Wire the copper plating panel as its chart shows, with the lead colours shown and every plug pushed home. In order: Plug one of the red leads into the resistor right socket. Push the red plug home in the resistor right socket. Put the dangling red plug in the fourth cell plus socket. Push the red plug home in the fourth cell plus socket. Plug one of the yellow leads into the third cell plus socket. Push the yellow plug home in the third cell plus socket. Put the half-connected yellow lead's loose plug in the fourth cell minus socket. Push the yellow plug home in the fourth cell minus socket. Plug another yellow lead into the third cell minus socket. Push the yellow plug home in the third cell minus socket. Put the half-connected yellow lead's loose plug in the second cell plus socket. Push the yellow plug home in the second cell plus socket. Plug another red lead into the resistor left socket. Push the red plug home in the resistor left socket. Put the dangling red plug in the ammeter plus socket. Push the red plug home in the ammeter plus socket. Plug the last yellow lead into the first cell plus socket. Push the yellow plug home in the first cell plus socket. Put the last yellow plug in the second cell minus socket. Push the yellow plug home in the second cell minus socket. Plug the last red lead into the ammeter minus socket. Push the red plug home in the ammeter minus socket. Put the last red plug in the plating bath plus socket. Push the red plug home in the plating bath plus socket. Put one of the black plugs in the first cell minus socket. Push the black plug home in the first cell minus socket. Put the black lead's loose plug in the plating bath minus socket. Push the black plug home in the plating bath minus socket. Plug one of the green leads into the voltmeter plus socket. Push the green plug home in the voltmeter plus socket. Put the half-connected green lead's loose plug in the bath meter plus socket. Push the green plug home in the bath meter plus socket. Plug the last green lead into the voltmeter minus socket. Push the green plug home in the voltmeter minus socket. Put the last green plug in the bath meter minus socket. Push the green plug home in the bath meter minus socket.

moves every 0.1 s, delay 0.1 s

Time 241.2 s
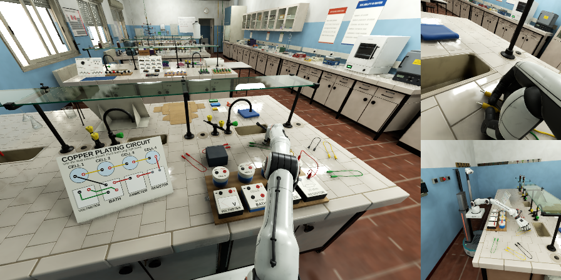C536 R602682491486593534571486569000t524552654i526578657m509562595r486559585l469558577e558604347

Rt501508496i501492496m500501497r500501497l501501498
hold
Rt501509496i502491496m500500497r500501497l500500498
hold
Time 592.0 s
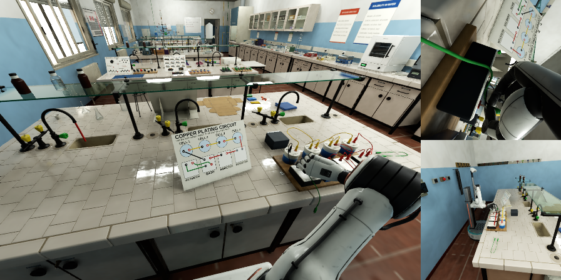C536 R631659413513533593401494516000t523552655i526578657m509564589r486561580l469559572e587571304

R499503500t502507497i501493497
R499499500t502508496i501492496m500500499r499500500
Rm500500499l500500499
R499498499i502492496r500500499
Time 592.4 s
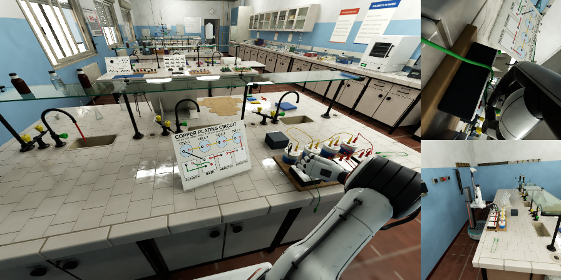C536 R631659413513533593401494516000t523552655i526578657m509564589r485561580l469559573e587571304

hold
hold
hold
hold
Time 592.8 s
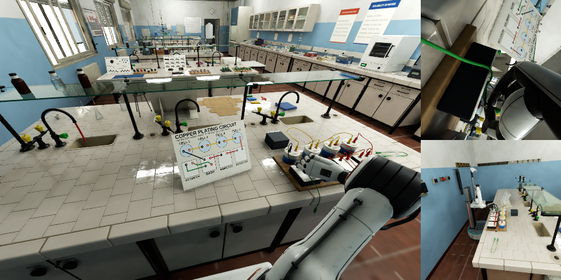C536 R631659413513533593401494516000t523552655i527578657m509564589r486561580l469559572e587571304

R499497500
R499496500
R499496499t502507497i501493497r500501499
R499498499t501505497i500495497
Rl501500501
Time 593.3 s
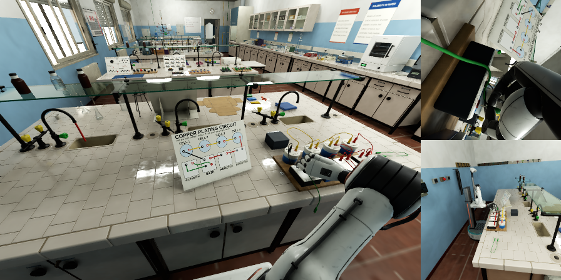C536 R631658413513533593401494516000t524552655i527578658m509564589r486561579l469559572e586571304

Rm500500501r499500501
hold
hold
hold
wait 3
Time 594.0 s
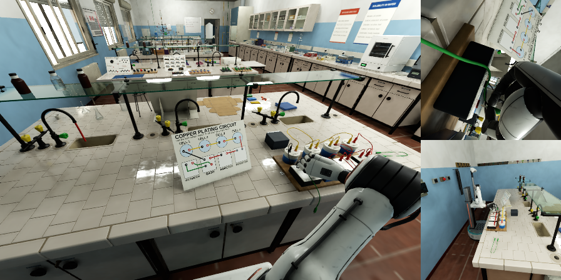C536 R631658413513533593401494516000t523552655i526578657m509564590r485561580l469559573e586571304

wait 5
R500500498
R500501497
R500501497
hold
hold
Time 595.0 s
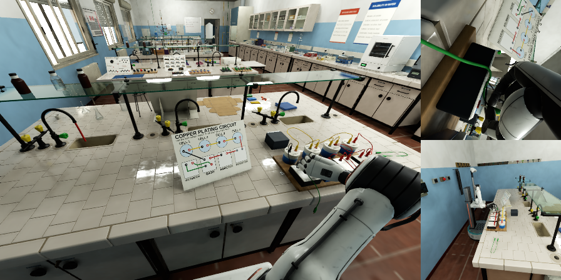C536 R631659412513533593401494516000t523552655i526578657m509564590r485561580l469559573e587571304

hold
R499500500
R499501500
R499502500
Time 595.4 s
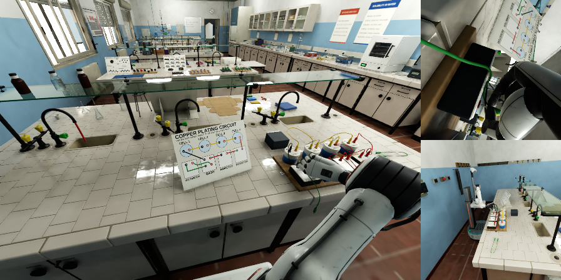C536 R631659413513533593401494516000t523552655i526578657m509564590r485561580l469559573e587571304

R499501499
R499502499t502506498
Rt502507497i501493497r500500499
Rt502508497m500500499
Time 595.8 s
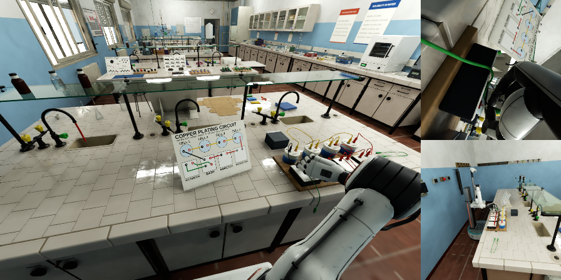C536 R631660413513533593401494516000t523552655i526578657m509564590r485561580l469559573e587571304

Rt502509496i502491496l500500499
R499499499t502510496i502491495
Rt502511495i502490494
hold
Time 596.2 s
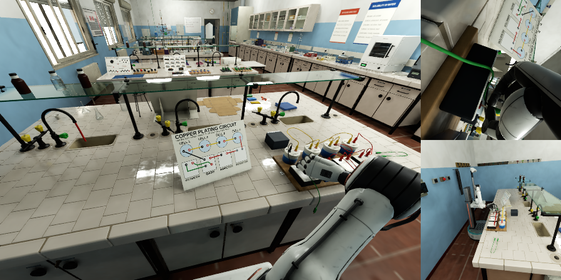C536 R631660413513533593401494516000t524552655i526578657m509564589r485561580l468559572e587571304

R499498499t501508496i501492496
R498499499t501505497i501494497
R498500500
R498501500m500500501l501500501
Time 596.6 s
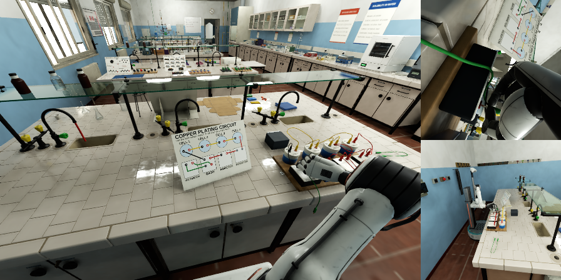C536 R631660412513533593401494516000t523552655i526578657m509564589r485561580l468559572e587571304

R499502500
R499502499t502506498
Rt502507497i501493496l501500500
Rt502508497
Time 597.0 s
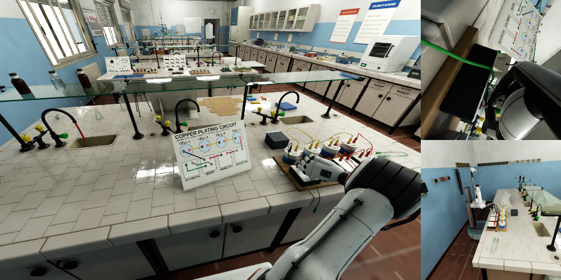C536 R631660413513533593401494516000t523552655i526578657m509564590r485561580l468559573e587571304

Rt502509496i502491495m500500499
R499502500t502510496
Rt502511495i502490494
hold
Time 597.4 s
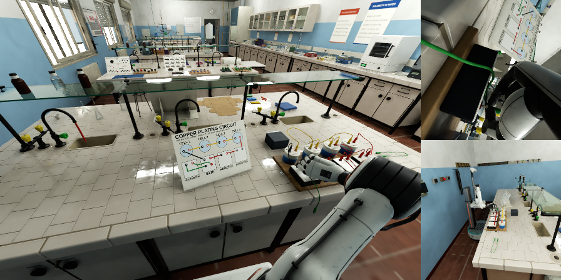C536 R631660413513533593401494516000t523552655i526578657m509564589r485561580l469559573e587571304

R499501499499500500500
hold
hold
R499500500
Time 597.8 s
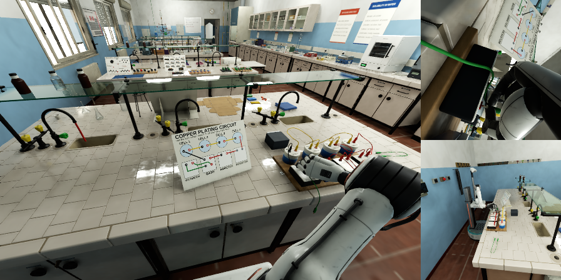C536 R631660413513534593402494516000t523552655i526578657m509564589r485561580l469559573e587571304

hold
R500500499
R499498498
R497498499
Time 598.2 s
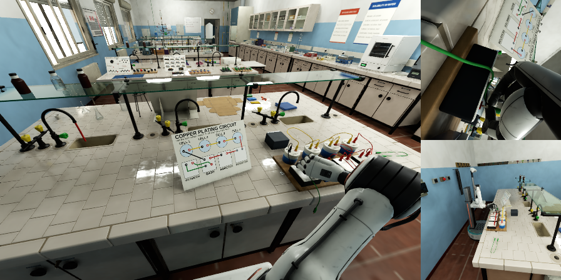C536 R631660412513534593402494516000t523552655i526578657m509564589r485561580l469559573e587571304

R498499500t502509496i502491495r500500499
R499498501t502506497i501494497l500500499
R500498501t502505498
R499499501m500500501l501500500
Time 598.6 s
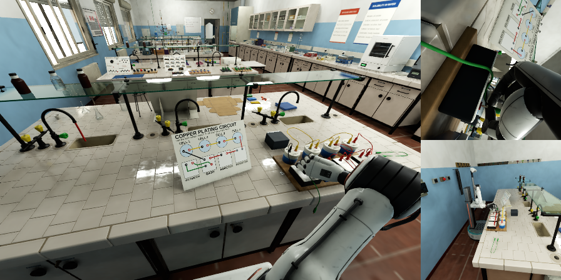C536 R630659413513534593401494516000t524552655i526578657m509564589r486561579l468559572e587571304

R499501500r500500501l501500501
R499502500
R499503499
Rt501507497i501494497
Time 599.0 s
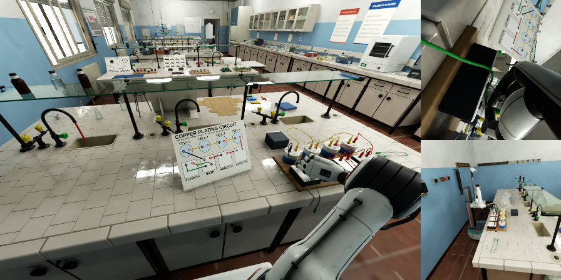C536 R631660413513534593401494516000t524552655i526578657m509564590r486561580l469559573e587571304

R499501498t501508497i501493497r500500499
R500499499t501509496i501492496
R500499500i502491495m500500499
R499500500i502492496
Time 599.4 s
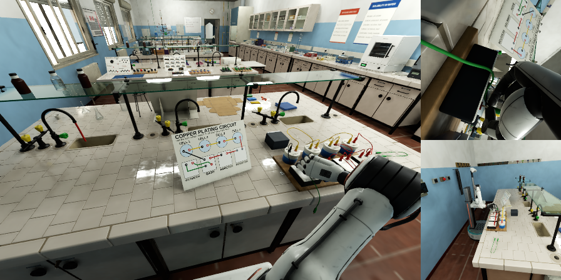C536 R631660413513534593401494516000t524552655i526578658m509564590r486561580l469559573e587571304

Rt501506497i501494497l501500499
R499501500
R499502500t501507496i501493496
R500501499t502508496i502492496
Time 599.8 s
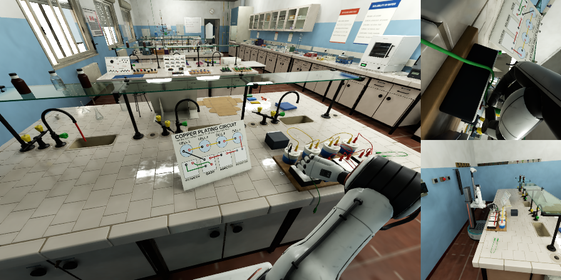C536 R631660413513534593402494516000t523552655i526578658m509564589r486561579l469559572e587572304

R500500498t502509496i502491495
Rt502510496i502490495
R499501499t502510495i502490494
hold
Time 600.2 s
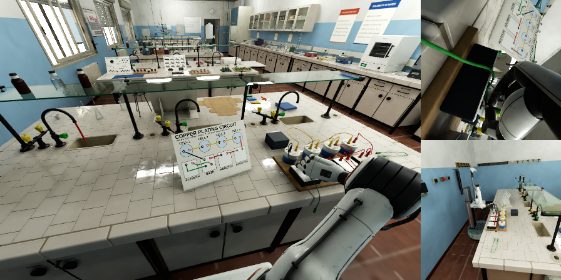C536 R631660413513534593402494516000t524553655i526578658m509564589r486561579l469559572e587571304

R499502499t502510495
hold
R500501498
R500500498
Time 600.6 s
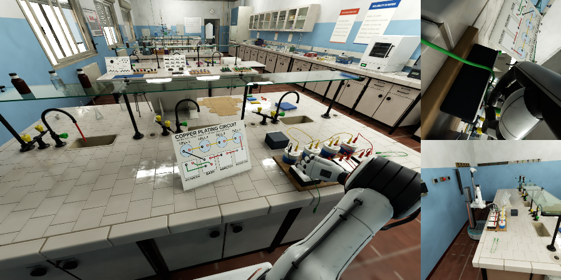C536 R631660413513534593402494516000t523553655i527578658m509564589r486561579l469559572e587571304

R499500498
hold
R499501499
R499502499
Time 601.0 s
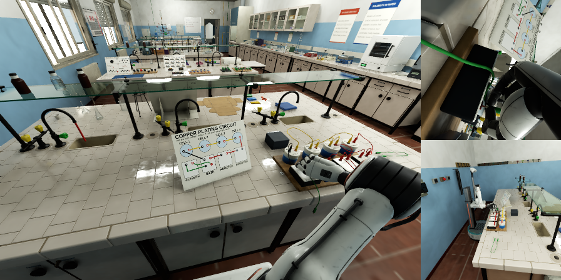C536 R631660413513534593402494516000t523553655i527578658m509564589r486561579l469559572e587571304

hold
R499501498
R498500498
hold
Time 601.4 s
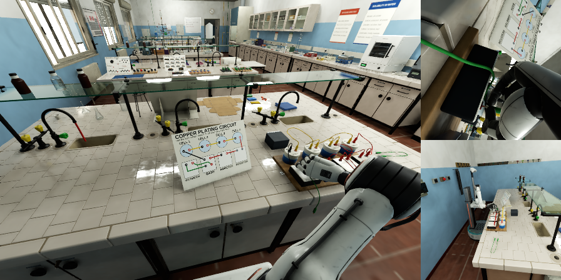C536 R631660412513534593401494516000t523553655i527578658m509564589r486561579l469559572e587571304

R499501499
R499502499
hold
hold
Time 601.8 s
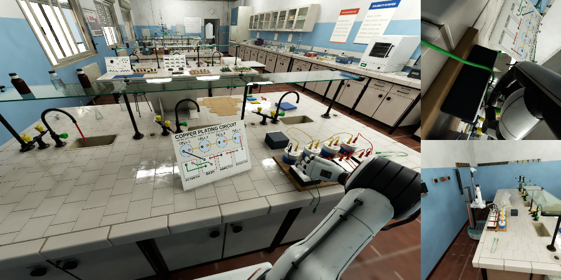C536 R631660412513534593401494516000t523553655i527578658m509564589r486561579l469559572e587571304

R497501498
R498500499
R498501499
hold
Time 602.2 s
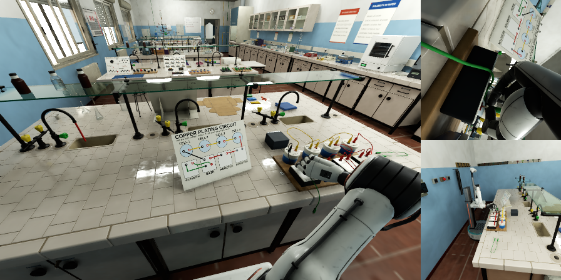C536 R631660412513534593401494516000t523553655i527578658m509564589r486561579l469559572e587571304

R499502499
hold
R498502500
R498501500
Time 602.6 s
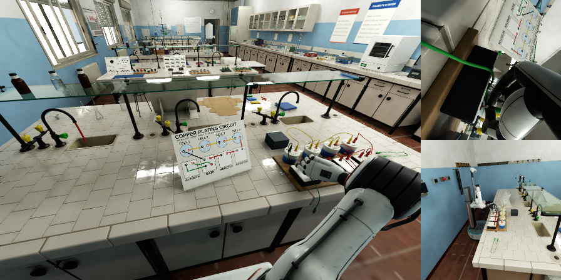C536 R631660412513534593401494516000t523553655i527578658m509564589r486561579l469559572e587571304

hold
hold
hold
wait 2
R498500501
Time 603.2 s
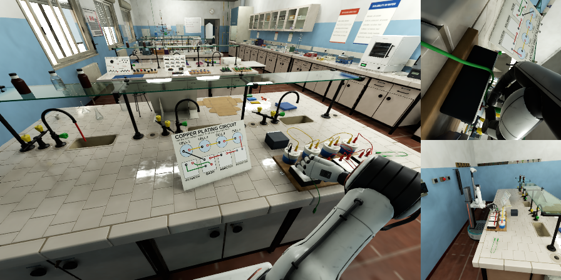C536 R630660412513534593401494516000t523553655i527578658m509564589r486561579l469559572e587571304

hold
hold
R498501499
hold
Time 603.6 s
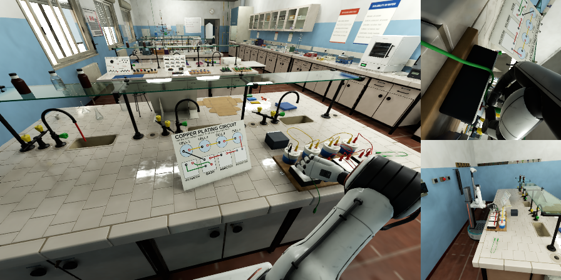C536 R630660413513534593401494516000t523553655i527578657m509564589r486561579l469559572e587571304

R499502500
hold
R498501501
R498500501
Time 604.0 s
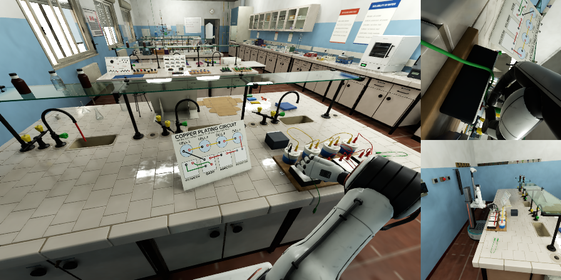C536 R630660413513534593401494516000t523553655i527578657m509564589r486561579l469559572e587571304

R499501500
hold
hold
R499502500
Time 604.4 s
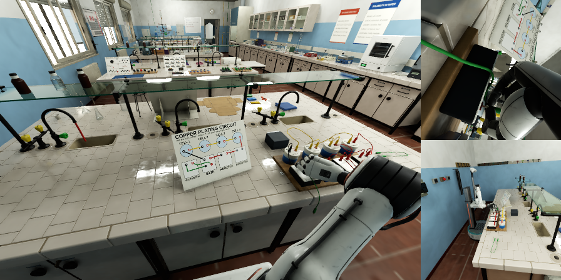C536 R630660413513534593401494516000t523553655i527578657m509564589r486561579l469559572e587571304

R499501501
R500500501
R500500500
R499501499
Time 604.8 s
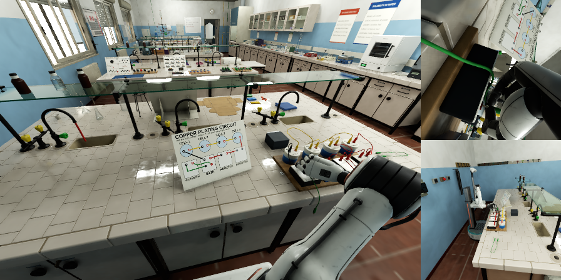C536 R631660413513534593401494516000t523553655i527578657m509564589r486561579l469559572e587571304

R499502499
hold
hold
R500501500
R502500500
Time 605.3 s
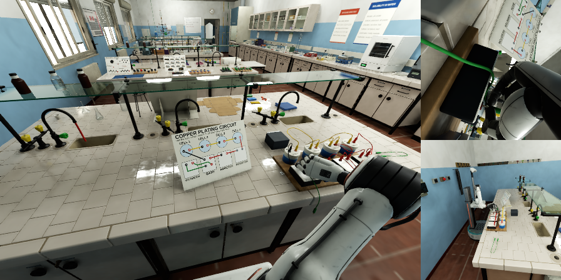C536 R631660413513534593402494516000t523553655i527578657m509564589r486561579l469559572e587571304

hold
R501500500
R500499499
hold
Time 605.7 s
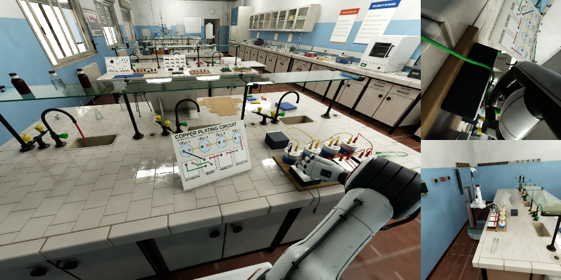C536 R631660413513534593401494516000t523553655i527578657m509564589r486561579l469559572e587572304

R501498498
R500497498500500500500t502508497i501492496
R499499498t501505498i500494498
R498501499m500500501l500500501
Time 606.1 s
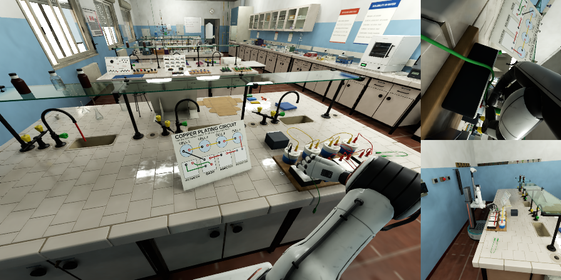C536 R631660412513534593402494516000t524552655i527578658m509564589r486561579l469559572e587572304

R499502499i500495497
R499502499t502506497i501494497r500500501
R499502500
Rt502507497i501493496l501500500
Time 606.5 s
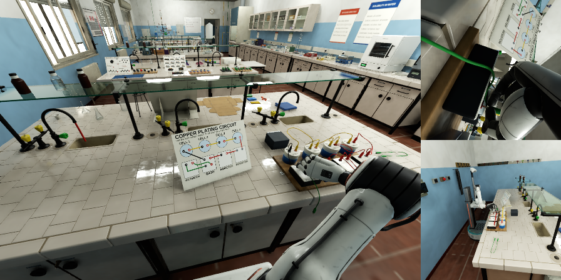C536 R632660412513534593402494516000t523552655i526578658m509564590r486561580l468559573e588572304

R499502500t502508496i501492495r499500499
Rt502509496i502491495
Rt502510496i502490495
Rt502511495i502489494m500500499r500501499
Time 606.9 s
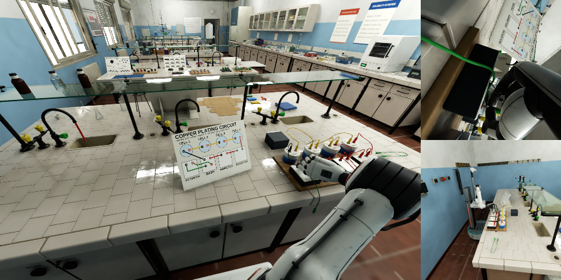C536 R632661413513534593402494516000t523552655i526578658m509564590r485561580l469559572e588572304

R499502500499500500500
hold
R499501500t503511495
R499499499
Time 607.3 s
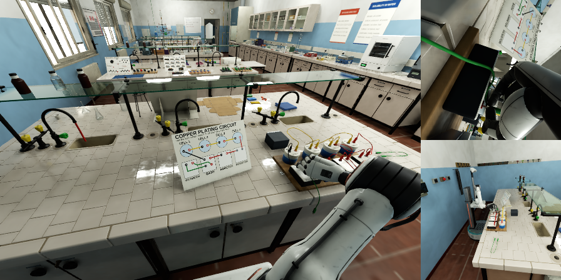C536 R632661413513535593402494516000t523553655i526578658m509564589r486561579l469559572e588572304

hold
hold
R498498499t502508496i502492495
R498499499t502506497i501494497
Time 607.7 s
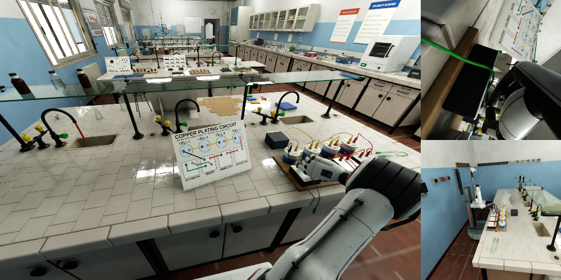C536 R631660412513535593402494516000t523553655i526578658m509564589r486561579l469559572e587571304

R498500500m500500501
R499501500r500500501
R499502500
R499502499i501493496
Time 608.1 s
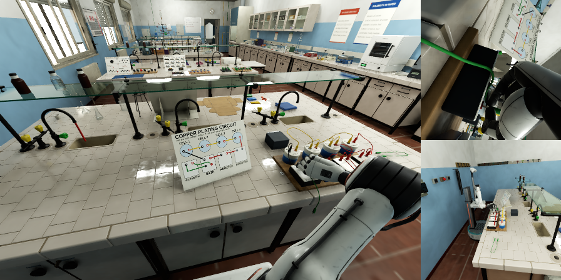C536 R631661413513535593402494516000t523552655i526578658m509564589r486561580l469559572e587572304

Rt502508497r500500499
R499500500t502509496i502491495
R500499501
R500500500t502510495i502490494
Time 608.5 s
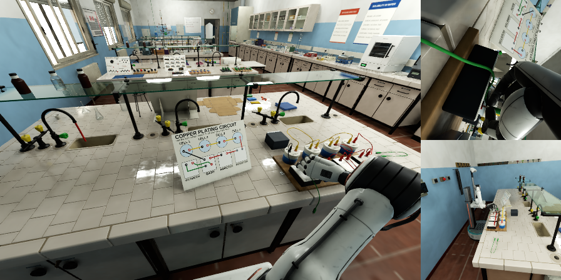C536 R631661413513535593402494516000t523552655i526578658m509564589r486561580l469559572e587572304

R499501499t502511495i502489494
Rm500500499
R499502500
hold
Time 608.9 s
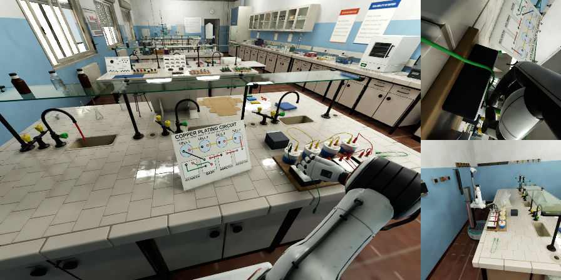C536 R631661413513535593402494516000t523553655i526578658m509564589r486561580l469559572e588572304

R500501500
R501500500
hold
R500499499
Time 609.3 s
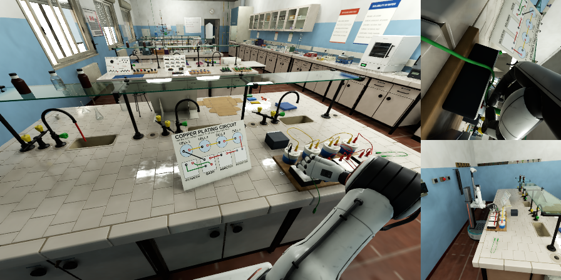C536 R632661413513535593402494516000t524552655i526578658m509564589r486561580l469559572e588572304

R500499498
hold
R499497498t501508496i501492496
R499498498t501506497i501494497
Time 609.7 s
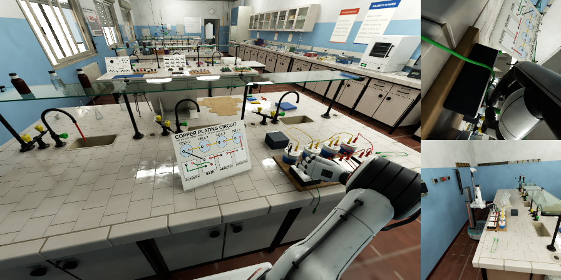C536 R632660412513535593402494516000t524552655i526578658m509564589r486561580l469559572e588572304

R499500499m500500501
R499502499
R499502500
R499502499
